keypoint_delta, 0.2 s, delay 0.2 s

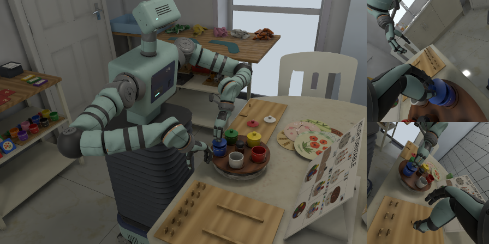R 4 696 836, 0 100 0, 86 0 51, 52, tips 13 7 105, 20 72 105, 5 72 105. L 95 748 1052, 0 100 0, 37 0 93, 9, tips 12 -29 105, 20 -51 105, 6 -50 106. Base. Camera 1637, -4 53 85, 100 7 0

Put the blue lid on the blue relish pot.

R500500500504500502496500498t500500500i500500500m500500500 L500507501497500493504500509t500491498i499504499m500505498
